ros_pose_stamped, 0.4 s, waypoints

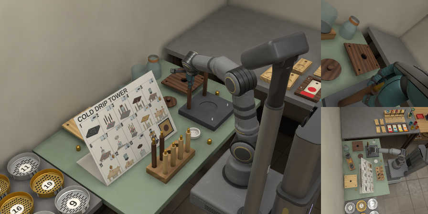R 455 -211 170, 0 2 -100, 44 -90 -1, 14, tips 13 25 104, 20 53 105, 5 51 105. Base. Camera -352 1017 1237, 48 -61 -63, -79 -62 -1
pose: {position: {x: 0.4549, y: -0.2106, z: 0.1702}, orientation: {x: -0.974, y: -0.227, z: -0.001, w: 0.008}}
gripper: {position: 0.0139}
thumb: {thumb_x: 0.0131, thumb_y: 0.0254, thumb_z: 0.1043}
index: {index_x: 0.0201, index_y: 0.0531, index_z: 0.1054}
middle: {middle_x: 0.0050, middle_y: 0.0507, middle_z: 0.1049}
base: {forward: 0.0000, left: 0.0000, turn_left: 0.000}

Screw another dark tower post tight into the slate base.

pose: {position: {x: 0.4572, y: -0.2098, z: 0.1712}, orientation: {x: -0.968, y: 0.252, z: -0.001, w: 0.001}}
gripper: {position: 0.0000}
thumb: {thumb_x: 0.0155, thumb_y: 0.0440, thumb_z: 0.0975}
index: {index_x: 0.0187, index_y: 0.0424, index_z: 0.1021}
middle: {middle_x: 0.0052, middle_y: 0.0429, middle_z: 0.1011}
base: {forward: 0.0000, left: 0.0001, turn_left: 0.000}
